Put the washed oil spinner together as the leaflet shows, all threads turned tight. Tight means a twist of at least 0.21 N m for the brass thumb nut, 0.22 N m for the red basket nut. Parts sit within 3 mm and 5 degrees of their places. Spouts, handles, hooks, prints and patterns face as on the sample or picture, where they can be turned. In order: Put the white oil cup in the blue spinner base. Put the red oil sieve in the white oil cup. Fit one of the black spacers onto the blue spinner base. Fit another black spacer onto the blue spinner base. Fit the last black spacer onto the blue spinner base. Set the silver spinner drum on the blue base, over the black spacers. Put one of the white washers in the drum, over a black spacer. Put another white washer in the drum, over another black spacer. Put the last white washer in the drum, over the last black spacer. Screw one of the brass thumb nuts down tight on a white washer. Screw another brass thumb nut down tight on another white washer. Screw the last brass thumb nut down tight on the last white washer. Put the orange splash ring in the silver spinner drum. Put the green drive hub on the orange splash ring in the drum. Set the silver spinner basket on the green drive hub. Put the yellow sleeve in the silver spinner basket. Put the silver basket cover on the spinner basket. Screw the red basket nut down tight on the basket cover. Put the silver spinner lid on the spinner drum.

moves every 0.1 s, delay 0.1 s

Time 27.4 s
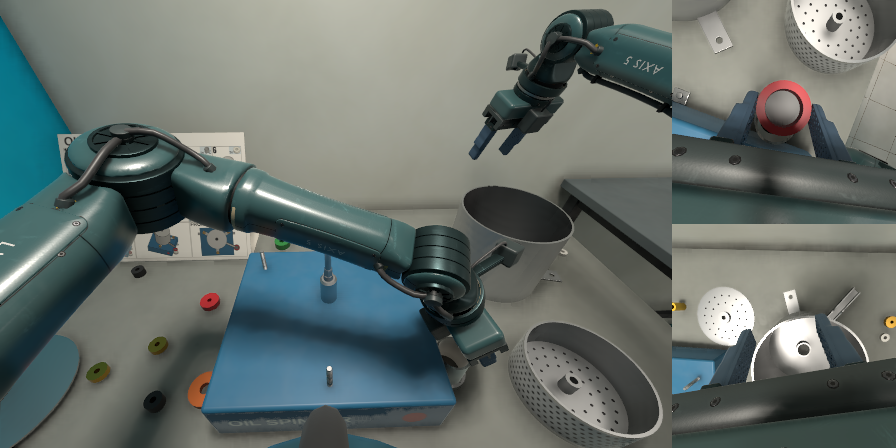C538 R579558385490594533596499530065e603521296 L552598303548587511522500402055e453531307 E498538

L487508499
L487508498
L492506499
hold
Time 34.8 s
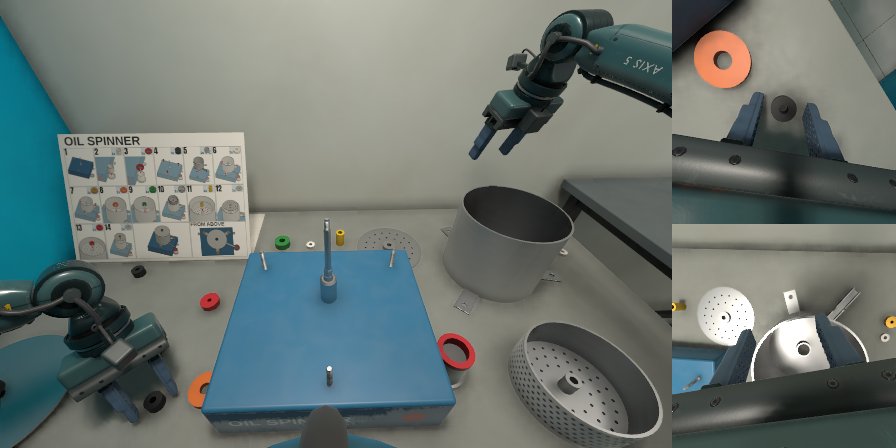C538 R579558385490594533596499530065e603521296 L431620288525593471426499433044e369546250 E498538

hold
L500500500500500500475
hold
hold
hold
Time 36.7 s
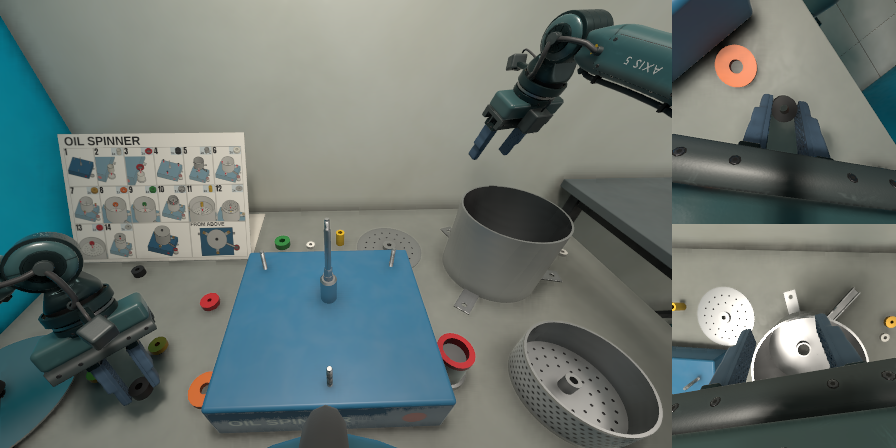C538 R579558385490594533596499530065e603521296 L431605288525593472426500433025e368543248 E498538

L536468501
L547479501
L551486502
L552490502e522491545
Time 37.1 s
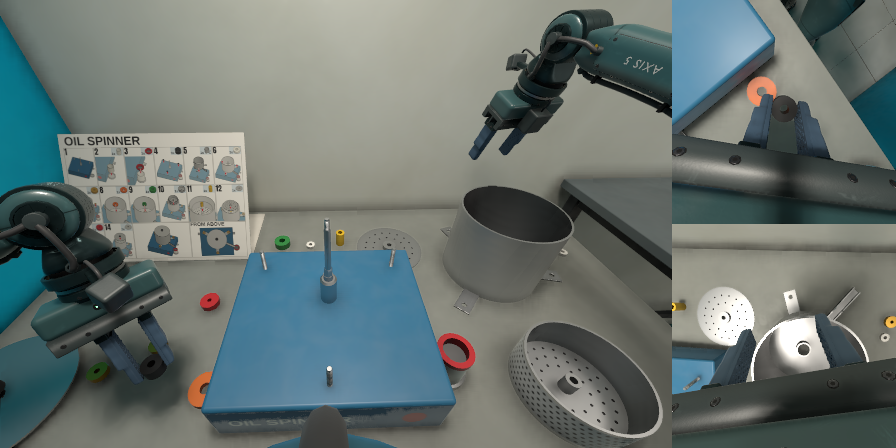C538 R579558385490594533596499530065e603521296 L447590289524593472425499433025e374539264 E498538

L551490502500499499500
L551490502
L551490502
L552489502
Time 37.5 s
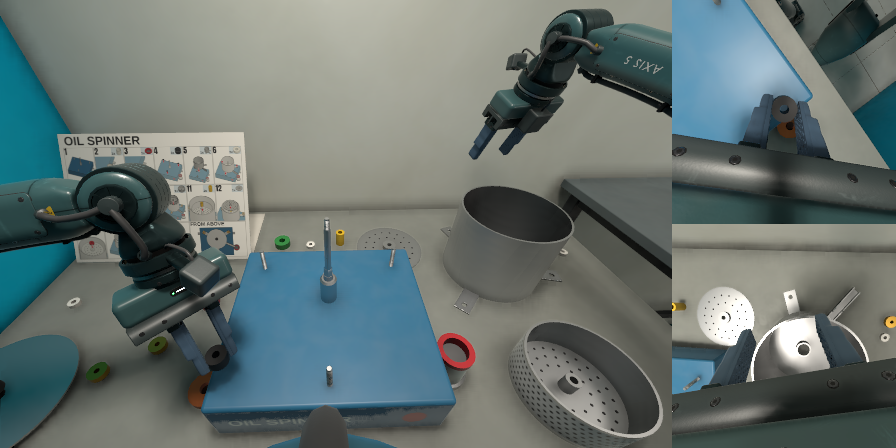C538 R579558385490594533596499530065e603521296 L468586290524593472426499433025e386535283 E498538

L551489501e541489536
L547490501e540489530
L541493501e537493524
L528500501e525498515
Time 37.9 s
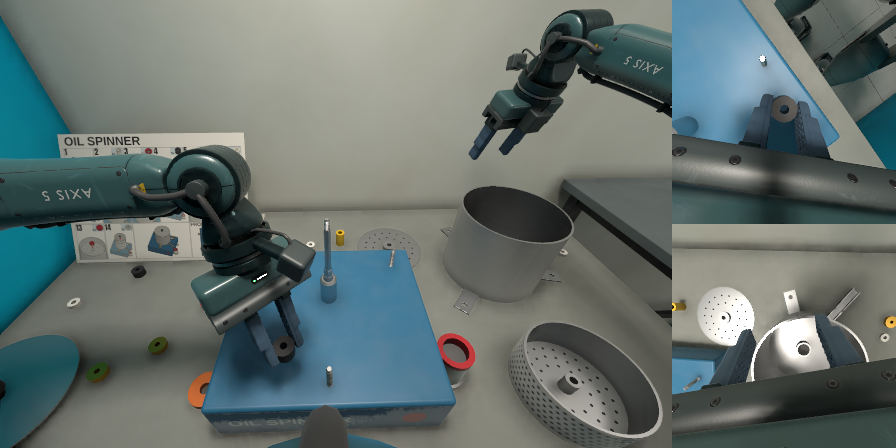C538 R579558385490594533596499530065e603521296 L487583291524593472426499433025e399532294 E498538

L514505501
L504505501
hold
hold
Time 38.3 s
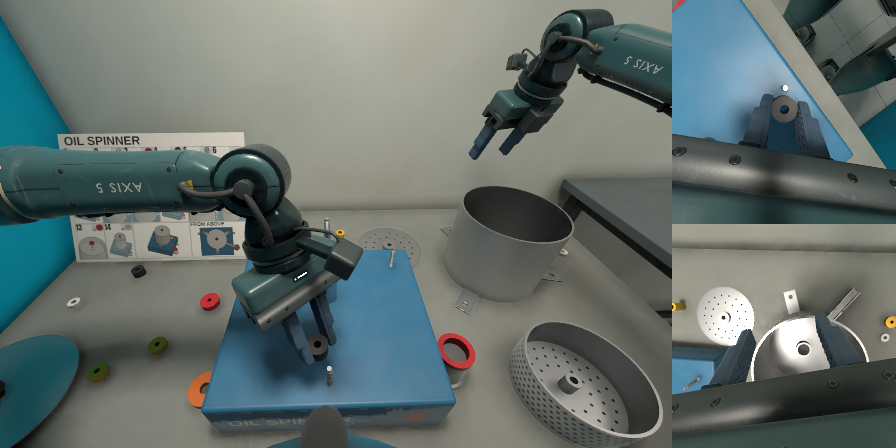C538 R579558385490594533596499530065e603521296 L495583291525593472426499433025e406532298 E498538

hold
L503502496
L507504492
L509505491
L508505492
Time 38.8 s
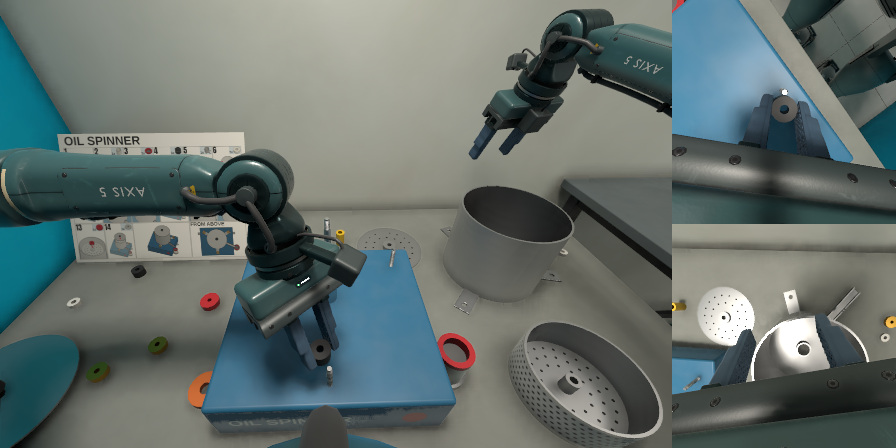C538 R579558385490594533596499530065e603521296 L496584290525593472426499433025e407532299 E498538

L505503495
hold
hold
hold
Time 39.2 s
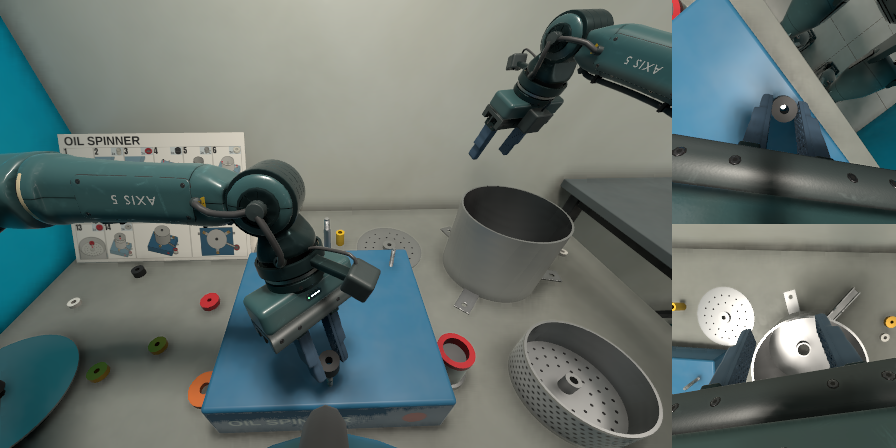C538 R579558385490594533596499530065e603521296 L498585288525593472426499433025e410533300 E498538

L500501500
L500502500
L500505499
L500508499
L500514500
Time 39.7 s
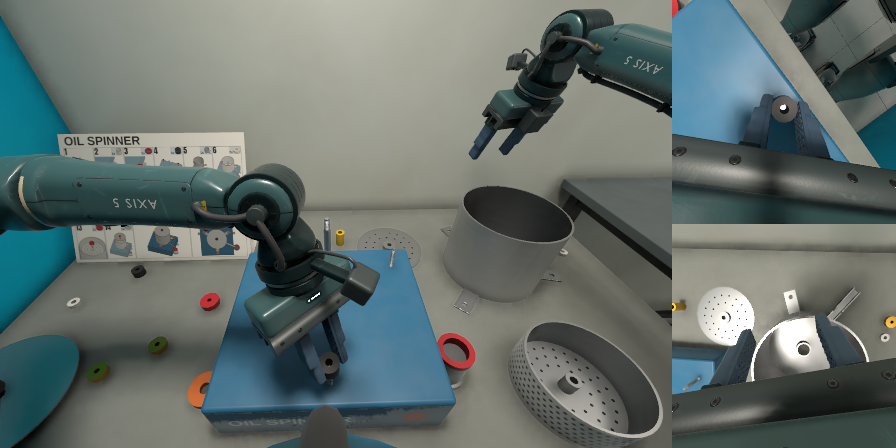C538 R579558385490594533596499530065e603521296 L498587287525593472426499433025e410534300 E498538

L500520501
L500523500
L500521500
L500516500
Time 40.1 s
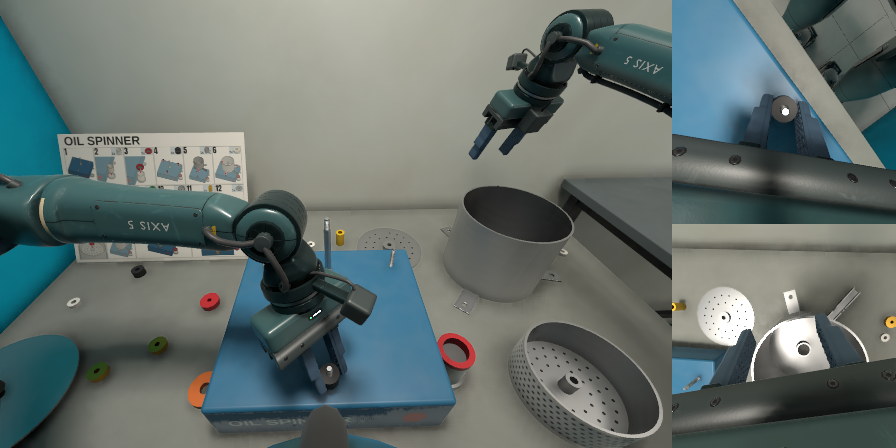C538 R579558385490594533596499530065e603521296 L498596287525593472426499433025e410538301 E498538

L500509500
L500504500
hold
hold
L500500500
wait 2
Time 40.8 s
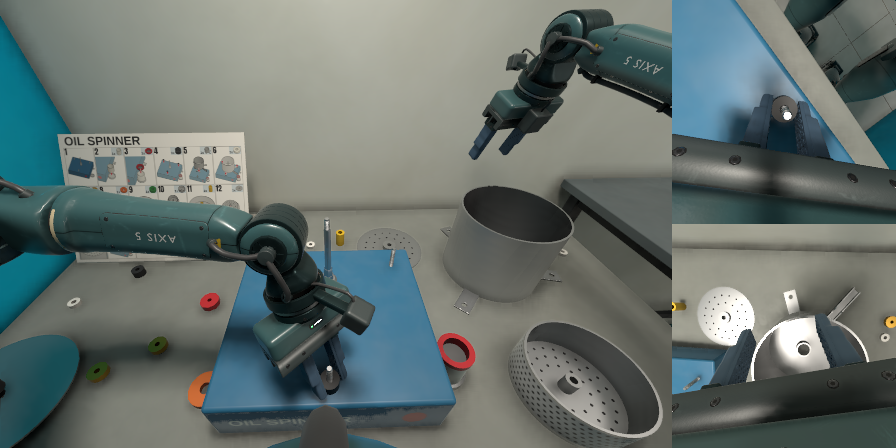C538 R579558385490594533596499530065e603521296 L498598287525593472426499433025e410540301 E498538

hold
L500500500500500500513
hold
hold
hold
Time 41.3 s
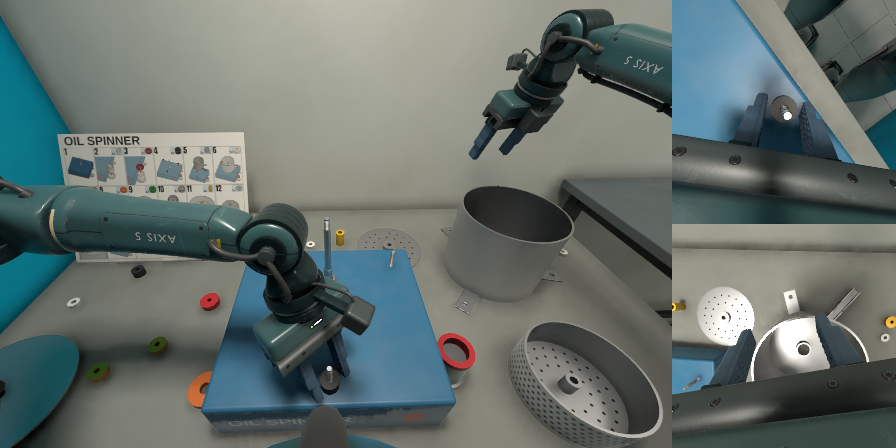C538 R579558385490594533596499530065e603521296 L498598287525593472426499433038e410540301 E498538

L500498500
L500493500
L500484500
L500471500
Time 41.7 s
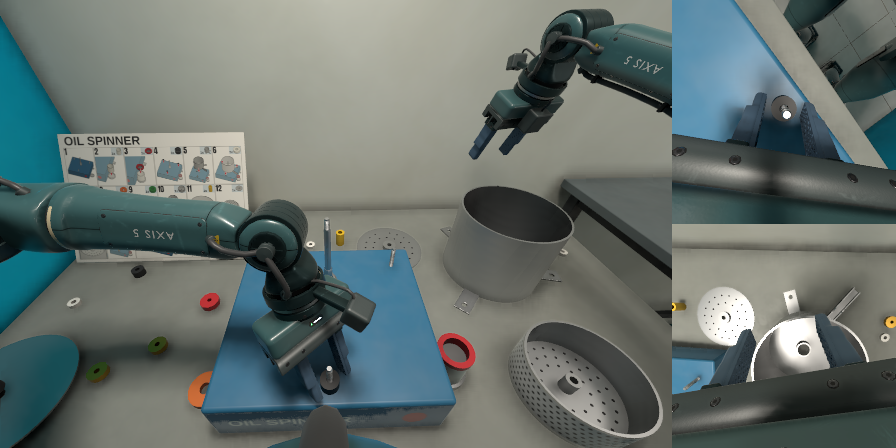C538 R579558385490594533596499530065e603521296 L498596287525593472426499433038e410539301 E498538

L496465503500496500506
L485472510500487500500
L472485518499481500500
L462499524499479500500
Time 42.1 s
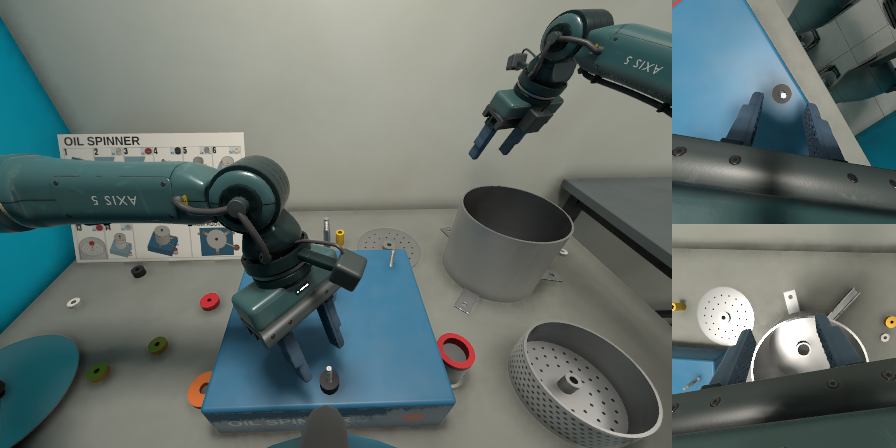C538 R579558385490594533596499530065e603521296 L492584291529593476438499422044e402533296 E498538

L457508527500479500500e457503468
L455512528500478500500
L456511528500479500500
L455512529500479500500
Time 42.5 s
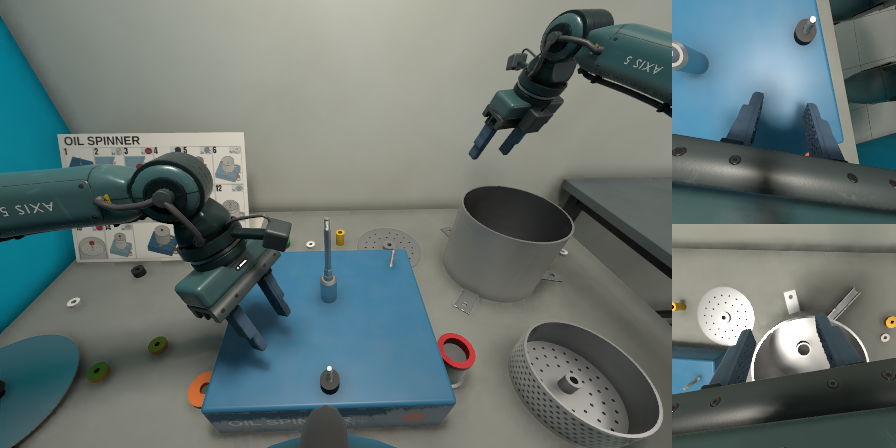C538 R579558385490594533596499530065e603521296 L476587301535593485462499408044e389534285 E498538

L455512529500479501500
L455512528500479501500
L455511529500479500500
L455511528500479500500
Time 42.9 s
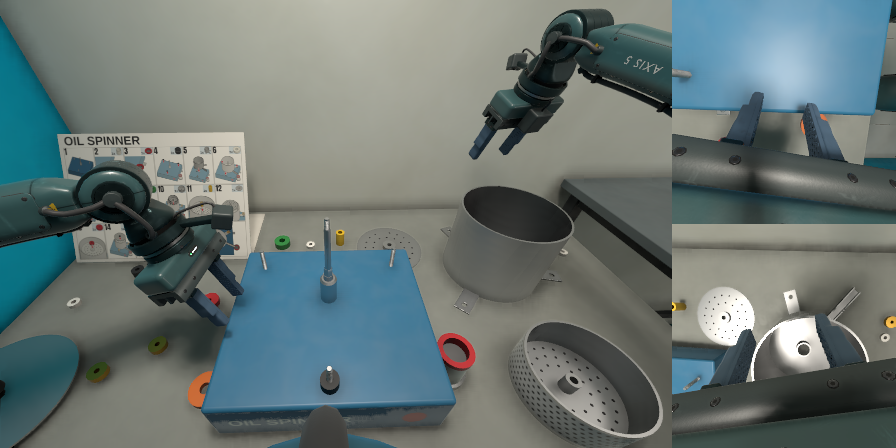C538 R579558385490594533596499530065e603521296 L457592313537593496491499400044e378538272 E498538

L454511528500479501500
L454511528501479501500e491499480
L454512529501478500500
L454511529500478500500
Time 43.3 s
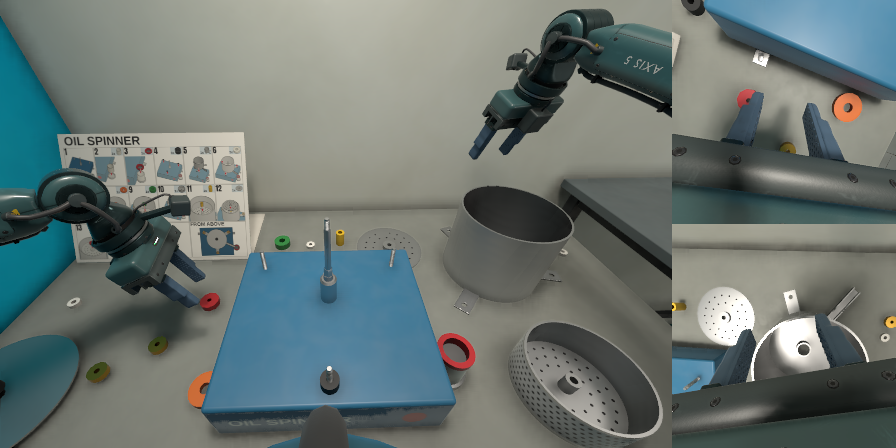C538 R579558385490594533596499530065e603521296 L438597325536593508522499403044e373540262 E498538

L454512528500479500500
L454511528500479500500
L453511528500479500500
L453511529500479501500
